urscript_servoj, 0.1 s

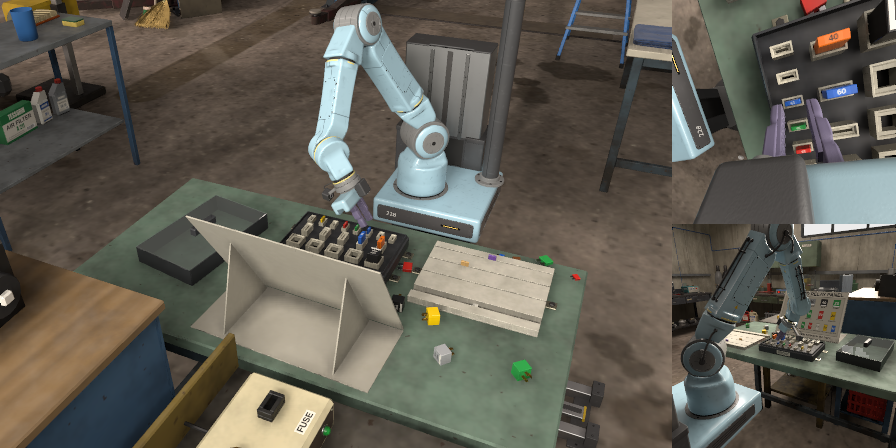R joints 47 28 36 124 11 49 -133, 447 -25 75, 2 54 -84, 100 -4 -1, 23. Torso joints 489. Base. Camera 1688 454 941, -76 -34 -56, -41 91 -1
servoj([0.8246, 0.4934, 0.6316, 2.1642, 0.1977, 0.8569, -2.3230])
rq_move(174)
set_torso([0.489])
set_base([0.000, 0.000, 0.0000])

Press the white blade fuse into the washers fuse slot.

servoj([0.7669, 0.4056, 0.6092, 2.1844, 0.2552, 0.8084, -2.1795])
